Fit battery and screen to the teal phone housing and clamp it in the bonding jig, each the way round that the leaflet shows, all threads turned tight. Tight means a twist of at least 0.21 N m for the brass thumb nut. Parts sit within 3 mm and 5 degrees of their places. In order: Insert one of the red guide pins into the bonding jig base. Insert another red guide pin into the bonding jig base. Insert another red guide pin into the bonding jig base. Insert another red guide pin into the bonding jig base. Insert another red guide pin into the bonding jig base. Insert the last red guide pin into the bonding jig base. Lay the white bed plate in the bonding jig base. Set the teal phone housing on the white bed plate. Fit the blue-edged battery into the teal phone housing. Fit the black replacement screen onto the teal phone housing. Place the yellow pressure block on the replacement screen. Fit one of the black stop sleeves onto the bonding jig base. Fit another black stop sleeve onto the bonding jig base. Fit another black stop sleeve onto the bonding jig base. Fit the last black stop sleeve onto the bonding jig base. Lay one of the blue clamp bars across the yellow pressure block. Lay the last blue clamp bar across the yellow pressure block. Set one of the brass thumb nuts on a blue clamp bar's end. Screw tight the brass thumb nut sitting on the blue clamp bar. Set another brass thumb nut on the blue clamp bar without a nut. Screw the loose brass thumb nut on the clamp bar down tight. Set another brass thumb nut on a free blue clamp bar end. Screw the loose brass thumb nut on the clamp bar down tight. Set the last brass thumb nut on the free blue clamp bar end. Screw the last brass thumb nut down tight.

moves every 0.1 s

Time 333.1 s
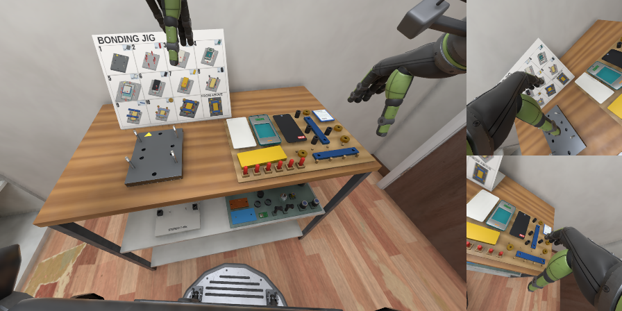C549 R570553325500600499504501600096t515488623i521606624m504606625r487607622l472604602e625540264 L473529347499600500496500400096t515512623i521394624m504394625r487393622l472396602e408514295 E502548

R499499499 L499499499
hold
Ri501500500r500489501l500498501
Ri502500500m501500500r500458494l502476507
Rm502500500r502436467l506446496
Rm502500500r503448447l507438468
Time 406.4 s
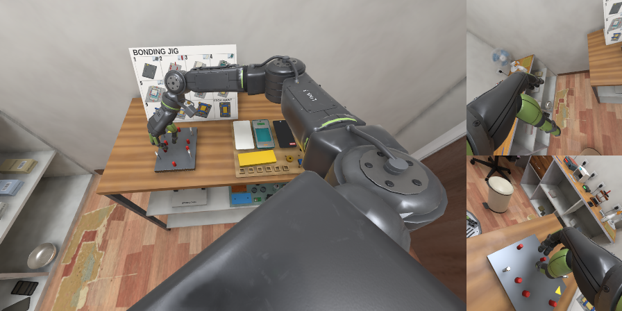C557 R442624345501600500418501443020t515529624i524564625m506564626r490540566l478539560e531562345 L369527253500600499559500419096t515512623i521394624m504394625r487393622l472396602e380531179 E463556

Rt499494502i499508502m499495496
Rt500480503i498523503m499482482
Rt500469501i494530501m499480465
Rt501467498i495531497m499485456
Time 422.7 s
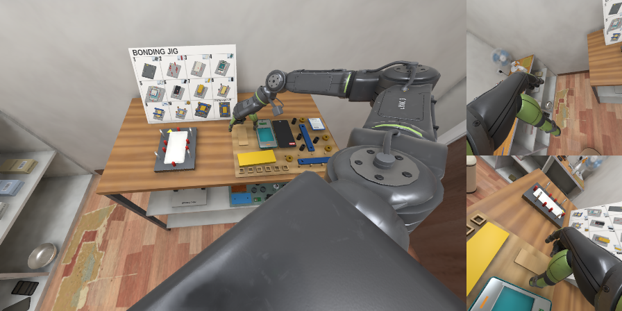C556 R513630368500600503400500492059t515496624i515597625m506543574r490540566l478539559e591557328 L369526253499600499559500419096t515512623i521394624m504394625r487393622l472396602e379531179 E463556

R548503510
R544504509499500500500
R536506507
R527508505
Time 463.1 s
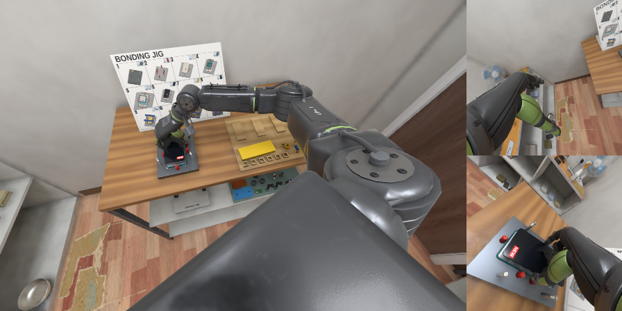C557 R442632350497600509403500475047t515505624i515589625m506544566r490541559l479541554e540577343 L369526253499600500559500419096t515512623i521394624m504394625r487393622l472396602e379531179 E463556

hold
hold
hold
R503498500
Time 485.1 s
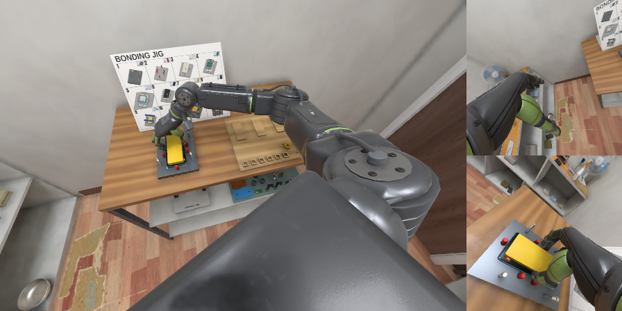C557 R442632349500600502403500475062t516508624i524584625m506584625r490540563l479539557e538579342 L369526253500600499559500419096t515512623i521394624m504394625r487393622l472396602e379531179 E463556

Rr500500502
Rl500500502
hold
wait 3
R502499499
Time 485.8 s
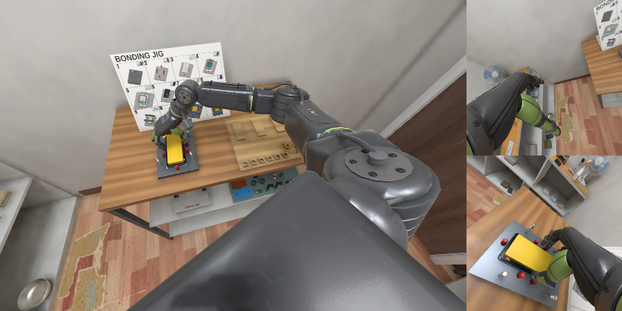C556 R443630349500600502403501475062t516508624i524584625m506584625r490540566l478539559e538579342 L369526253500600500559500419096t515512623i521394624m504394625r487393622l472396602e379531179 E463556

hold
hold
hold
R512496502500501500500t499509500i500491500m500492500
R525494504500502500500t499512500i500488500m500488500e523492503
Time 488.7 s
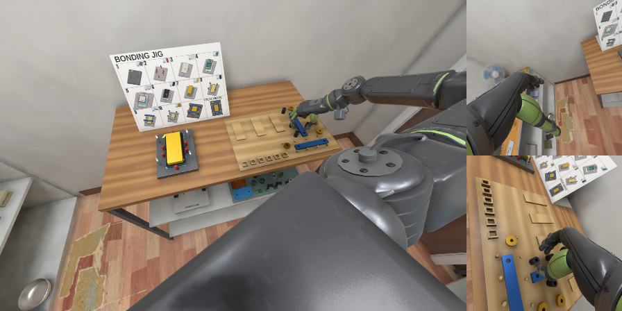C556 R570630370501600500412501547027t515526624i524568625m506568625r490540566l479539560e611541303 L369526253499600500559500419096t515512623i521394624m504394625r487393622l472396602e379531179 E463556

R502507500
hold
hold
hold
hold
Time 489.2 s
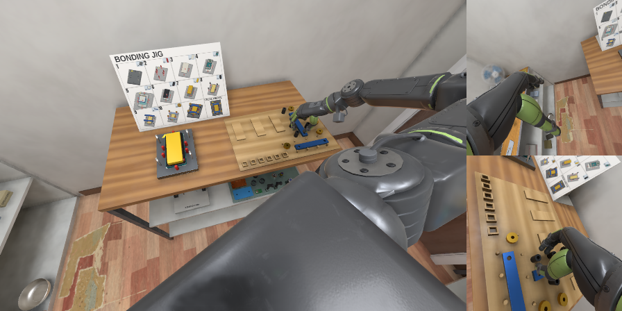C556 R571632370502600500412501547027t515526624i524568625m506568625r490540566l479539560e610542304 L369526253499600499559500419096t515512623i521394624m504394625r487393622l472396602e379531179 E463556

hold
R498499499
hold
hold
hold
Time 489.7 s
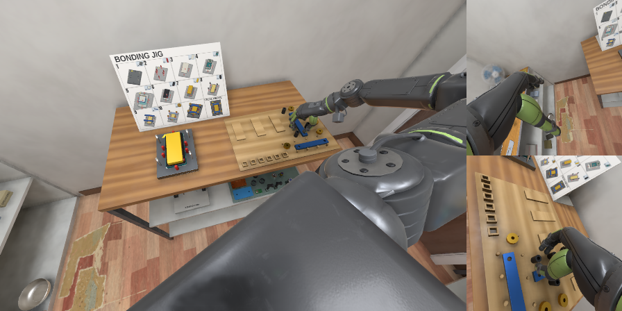C556 R570632370502600500412501547027t515526624i524568625m506568625r490540566l479539560e610542304 L369526253499600499559500419096t515512623i521394624m504394625r487393622l472396602e379531179 E463556

R500505500
R499511501
R499512500
R499509500
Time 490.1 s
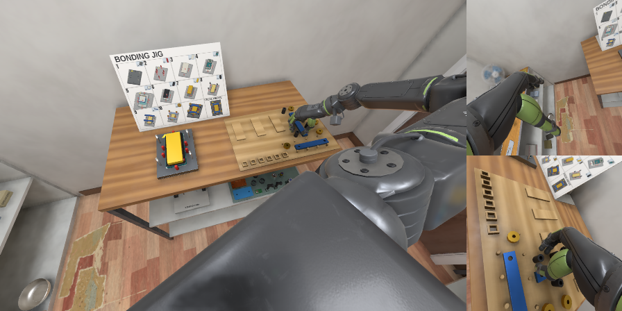C556 R570636370501600500412501547027t515526624i524568625m506568625r490540566l479539560e610543305 L369526253499600499559500419096t515512623i521394624m504394625r487393622l472396602e379531179 E463556

R500505500
hold
R500499499
hold
Rt500504500i500496500m500495500
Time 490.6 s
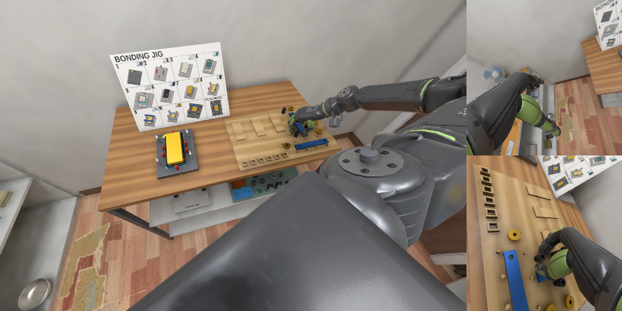C556 R570638371502600500412501547027t515526624i524568625m506568625r490540566l479539560e609544306 L369526253499600499559500419096t515512623i521394624m504394625r487393622l472396602e379531179 E463556

hold
Ri500496500m500495500
Rt500503500i500496500m500495500
Rt500503500i500496500m500495500
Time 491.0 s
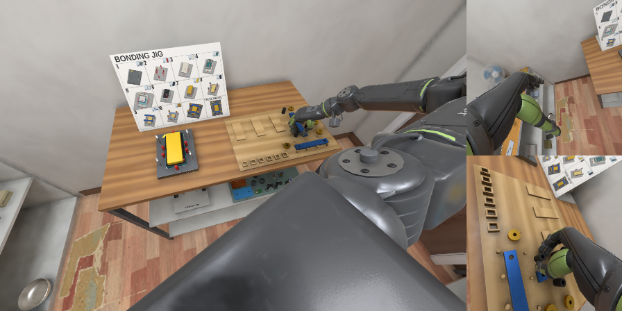C556 R570638371502600500412501547018t515530624i524563625m506562625r490540566l479539560e609544306 L369526253499600499559500419096t515512623i521394624m504394625r487393622l472396602e379531179 E463556

Ri500496500m500495500
Rt500503500i500495500m500495500
Rt500499500m500499500
Ri500495500
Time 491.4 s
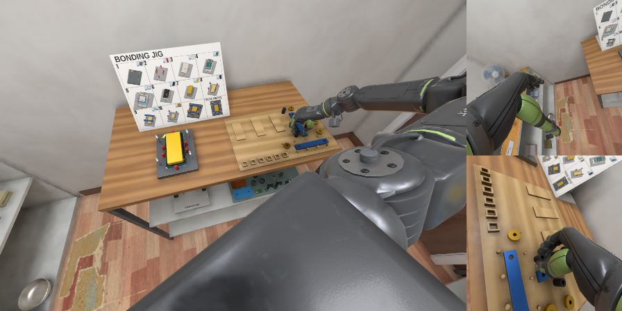C556 R570638371502600500412501547013t515531624i524559626m507558626r490540566l479539560e609544306 L369526253499600499559500419096t515512623i521394624m504394625r487393622l472396602e379531179 E463556

Rt500505499i500499500m500497499
Rt501512497i499498499m499495498r500500497l500500498
Rt501510498l501500497
R499498499t501509497i499497498r500500497
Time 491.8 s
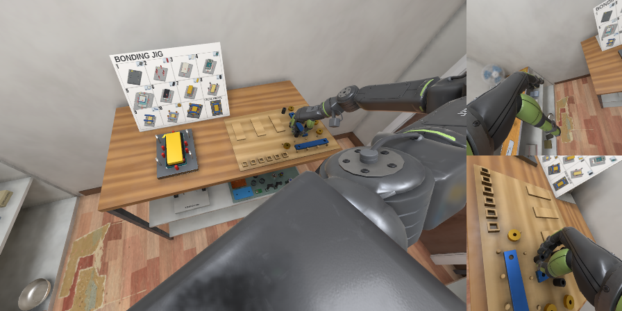C556 R570638371502600500412501547011t515532624i524559626m506557625r490540564l479539558e609544306 L369526253499600499559500419096t515512623i521394624m504394625r487393622l472396602e379531179 E463556

R499489499t501509498i499496498m500495498r500500497l501501497
R496479499i499495499r500500497
R481477498500501500500i499495499m500494498l500500498
R463480496500502500500r500500497l500500498
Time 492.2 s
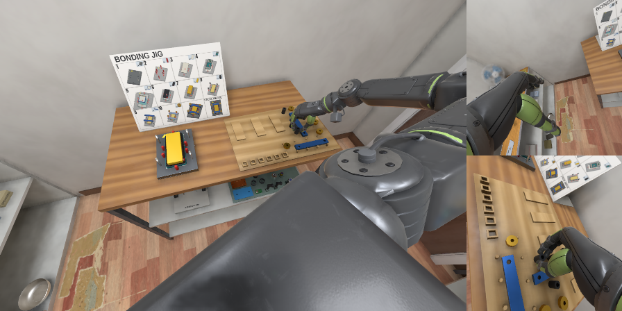C556 R566631370502600500412501548011t516532624i523559626m506557625r490540561l479540555e610541304 L369526253499600499559500419096t515512623i521394624m504394625r487393622l472396602e378531179 E463556

R452485495500503500500
R447489495500504500500t500510497r500501497l500501498
R445492495500504501500
R445493495500504501500t500511497i499495498l500501498
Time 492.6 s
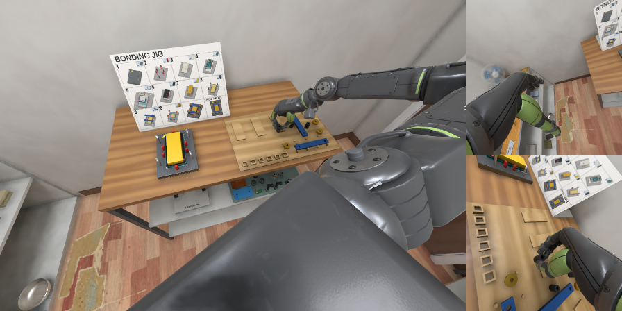C556 R545626368502600500414501552010t515532624i523558626m506557626r490541558l479540553e607540309 L369526253499600499559500419096t515512623i521394624m504394625r487393622l472396602e379531179 E463556

R446493495500503501500m500494497r499501499
R446493495500503500500l500501499
R446493496500504500500t500512497r500501499l500501499
R446493496501505500500i499495498r500501499
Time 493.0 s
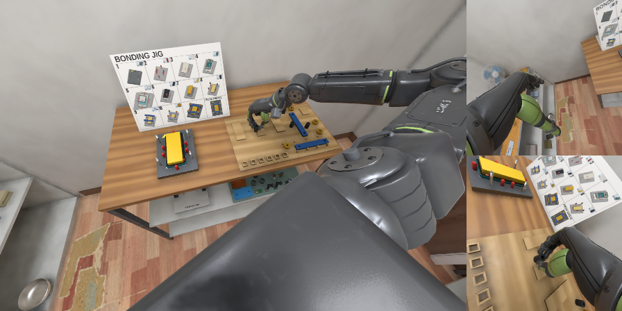C556 R521624367501600500417501555010t515532624i523558625m506556626r490542557l478541551e602551318 L369526253499600499559500419096t515512623i521394624m504394625r487393622l472396602e379531179 E463556

R447493496501504500500t501512496
R446493495500504501500t501513496i499494498r500501499
R446493495500504501500
R446493495501503500500m500493497
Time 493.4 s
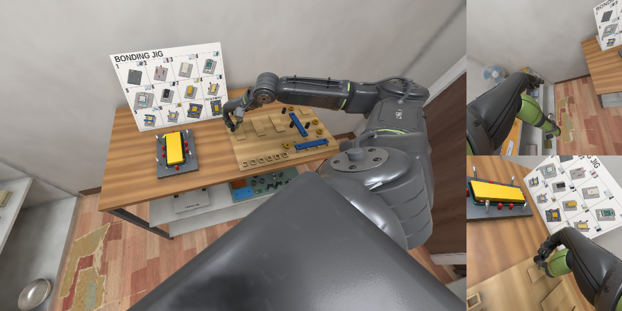C556 R497622365501600500420500560010t515533624i523558625m506557626r490543556l478542551e589567329 L369526253499600499559500419096t515512623i521394624m504394625r487393622l472396602e379531179 E463556

R447493495501503500500e452526523
R447493494500503500500t501513496
R447493494500503500500t501514496m499493496
R446494494500503500500
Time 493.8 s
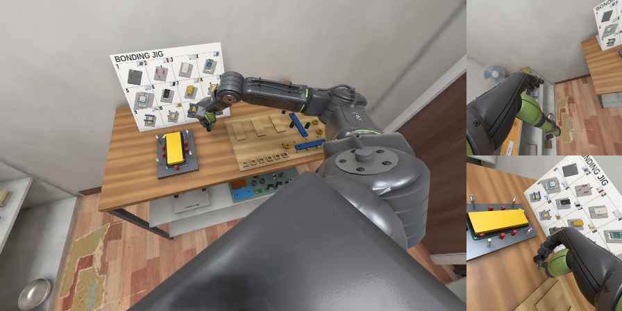C557 R474619363501600500423501564010t515533624i523558625m507557626r490543556l478542551e567578337 L369526253499600499559500419096t515512623i521394624m504394625r487393622l472396602e379531179 E463556

R446493495501504500500
R447493495501504500500
R447493494501503501500
R448494494500503501500
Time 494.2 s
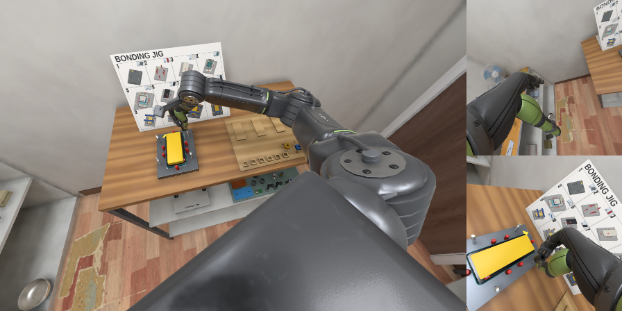C557 R450617361501600501426500568010t515533624i523558625m506557625r490543556l478542551e543582340 L369526253499600499559500419096t515512623i521394624m504394625r487393622l472396602e379531179 E463556

R450496495500503500500
R453498495501503500500
R460501496
R469505497500501501500e469497493
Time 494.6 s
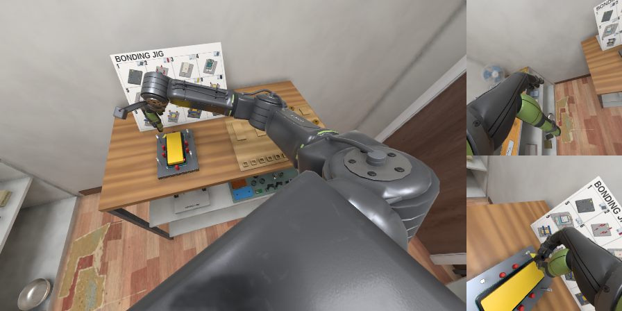C556 R431616360501600501429500571010t515533624i523558625m506557625r490543556l478542551e522582338 L369526253500600499559500419096t515512623i521394624m504394625r487393622l472396602e380531179 E463556

R483510498500501501500e483499495
R495510499
R501507500
hold
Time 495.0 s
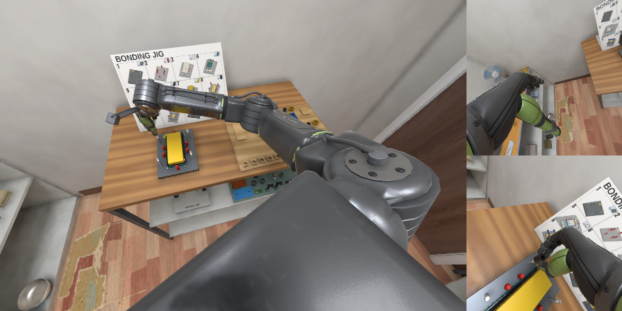C556 R425621359501600501430500571010t515533624i523558625m506557625r490543556l478542551e517582337 L369526253499600500559500419096t515512623i521394624m504394625r487393622l472396602e380531179 E463556

hold
hold
hold
hold
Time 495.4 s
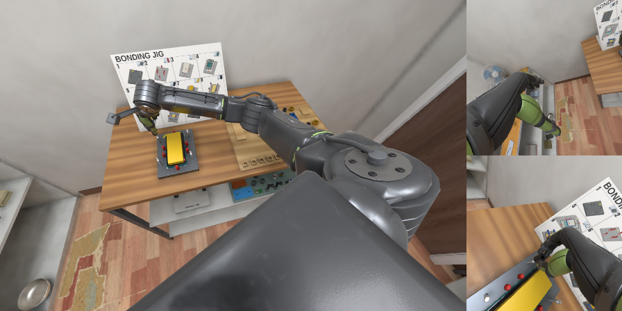C556 R425621359501600501430500571010t515533624i523558625m506557625r490543556l478542551e517582337 L369527253500600500559500419096t515512623i521394624m504394625r487393622l472396602e380531179 E463556

R503499500
hold
hold
hold
R501500500
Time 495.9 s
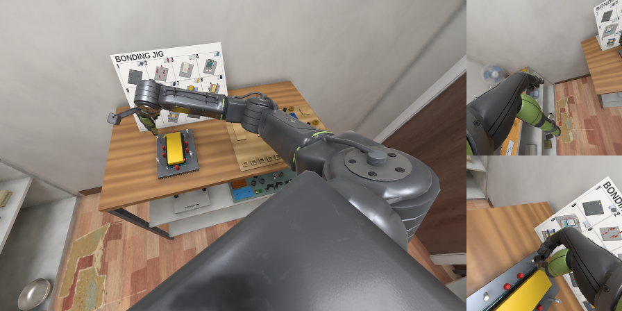C556 R425621359501600501430500571010t515533624i523558625m506557625r490543556l478542551e518582337 L369527253500600500559500419096t515512623i521394624m504394625r487393622l472396602e380531179 E463556

R501502500
R502504500
R502503500
R502502500
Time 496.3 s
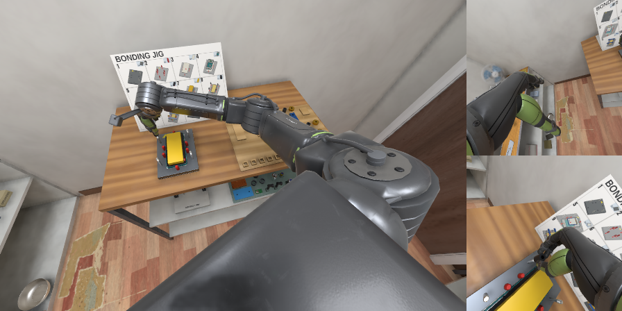C556 R425623360501600501430500571010t515533624i523558625m506557625r490543556l478542551e518583336 L369527253500600500559500419096t515512623i521394624m504394625r487393622l472396602e380531179 E463556

hold
R501500499
R501500499
R501501500
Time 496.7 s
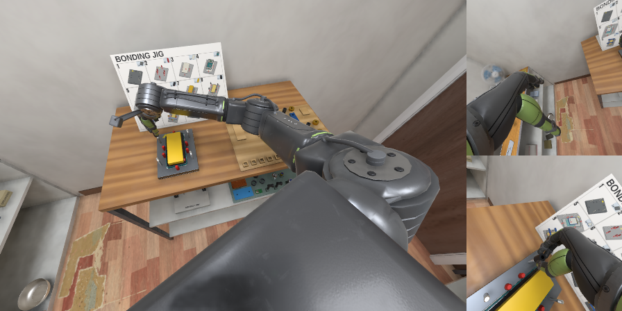C556 R425623359501600501430500571010t515533624i523558625m506557625r490543556l478542551e518583336 L369527253500600500559500419096t515512623i521394624m504394625r487393622l472396602e380531179 E463556

R501501500
R501502500
R501503499
R502504499
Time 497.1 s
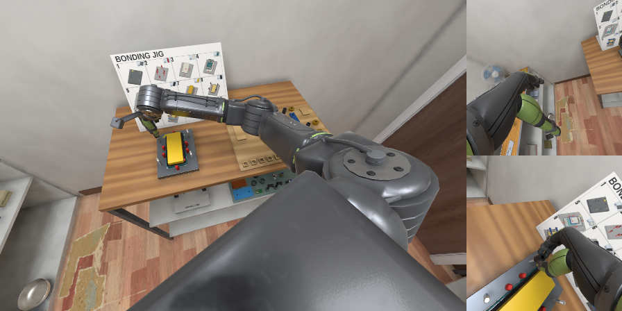C556 R425625359501600501430500571010t515533624i523558625m506557625r490543556l478542551e518584336 L369527253500600500559500419096t515512623i521394624m504394625r487393622l472396602e380531179 E463556

R502504500
R501505500
R501505500
R501505499t500514496
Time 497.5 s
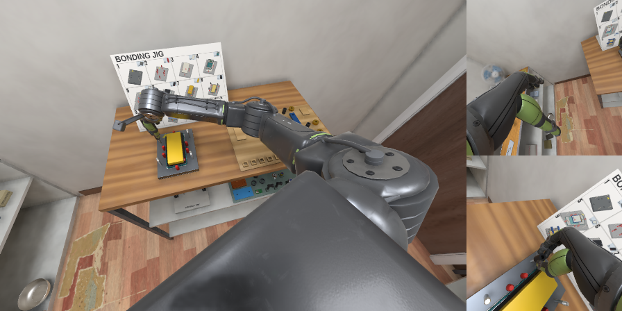C556 R425627359501600501430500571010t515533624i523558625m506557625r490543556l478542551e518585335 L369527253500600500559500419096t515512623i521394624m504394625r487393622l472396602e380531179 E463556

R502505500
R502505500
R502504500
R501504500
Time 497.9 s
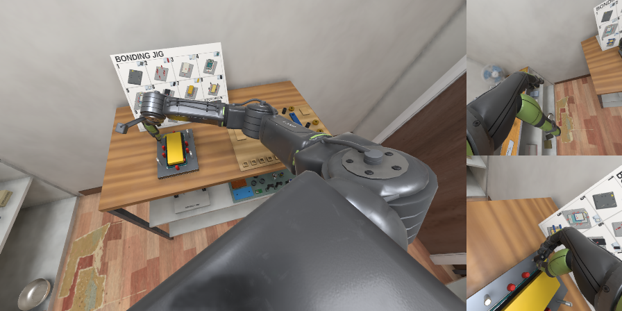C556 R425630359501600501430500571010t515533624i523558625m506557625r490543556l478542551e518586335 L369527253500600500559500419096t515512623i521394624m504394625r487393622l472396602e380531179 E463556

R501504500
R501505499
R501505499
R501505500
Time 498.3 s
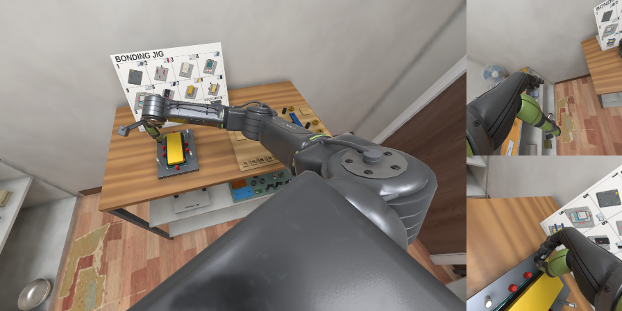C556 R425632359501600501430500571010t515533624i523558625m506557625r490543556l478542551e518587334 L369527253500600500559500419096t515512623i521394624m504394625r487393622l472396602e380531179 E463556

R501504500
R502504500
R502505500
R502504500
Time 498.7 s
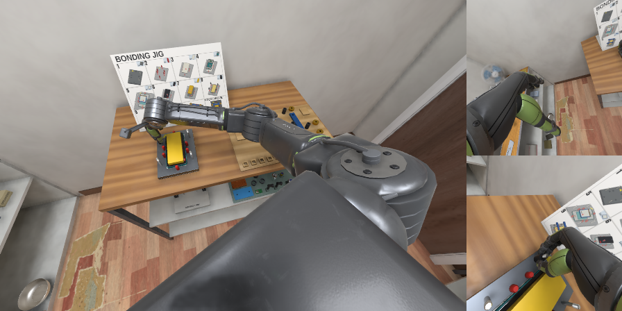C556 R425635359501600501430500571010t515533624i523558625m506557625r490543556l478542551e518588334 L369527253500600500559500419096t515512623i521394624m504394625r487393622l472396602e380531179 E463556

hold
hold
Rt500511496i499495498m500495498
Rt500504499i500498499m500498499
Rt500499500i500501500m500501500
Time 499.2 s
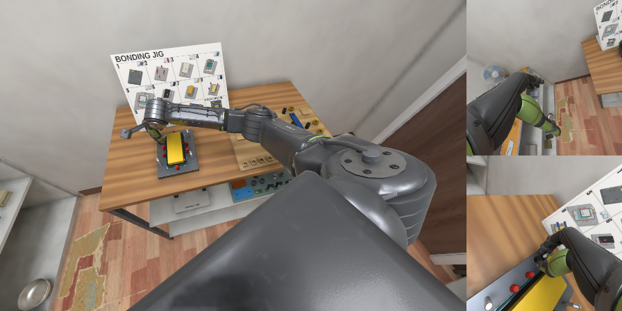C556 R425635359501600501430500571011t515532624i523558625m506557625r490543556l478542551e518589334 L369527253500600500559500419096t515512623i521394624m504394625r487393622l472396602e380531179 E463556

Rt500497500i500503500m500503500
Rt500495500i500505500m500505500
R501499500t500492500i500509500m500510500r500498503l500499501
Rt500495500i500507500r500498506l501498505
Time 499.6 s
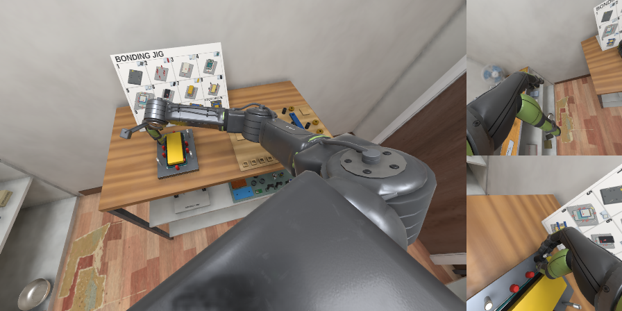C556 R425635359501600501430500571021t514527624i524564625m506563625r490542556l478542551e518589334 L369527253500600500559500419096t515512623i521394624m504394625r487393622l472396602e380531179 E463556

Rt500498500m500505500r500499504l500498504
Rr499501505l501498504
Rr500500505l500499505
R501497499r500499505
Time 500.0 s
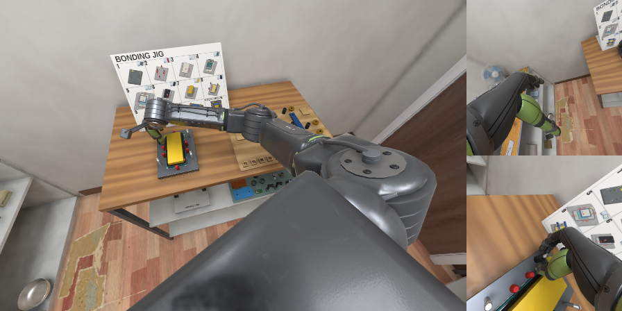C556 R425635359501600501430500571028t515525624i523568625m506568625r490541562l479539556e518589334 L369527253500600500559500419096t515512623i521394624m504394625r487393622l472396602e380531179 E463556

R501488499
R503476501
R515472505500501500500
R529474509500502500500
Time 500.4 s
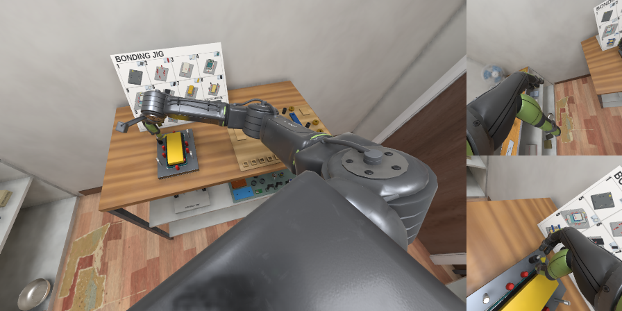C556 R427627360501600501430500572028t515525624i523568625m506568625r490540566l478539559e520586336 L369527253500600500559500419096t515512623i521394624m504394625r487393622l472396602e380531179 E463556

R542482515499503500500e535493512
R550492517499505500500e543495510
R553498518500505500500e546498506
R553500518500505500500e546497503
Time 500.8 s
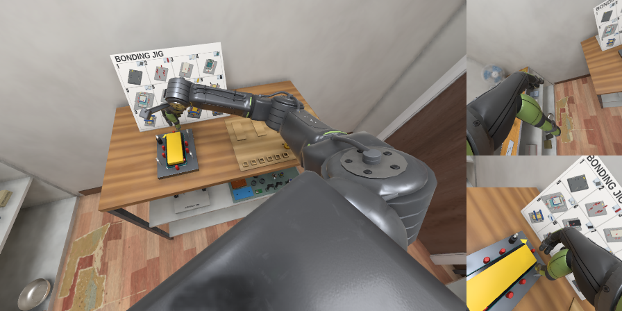C557 R447623367501600501435500576028t515525624i523568625m506568625r490540566l478539559e538584340 L369526253500600500559500419096t515512623i521394624m504394625r487393622l472396602e379531179 E463556

R552501518500505499500
R552501519500506499500
R553501519500506500500
R553502518499505500500
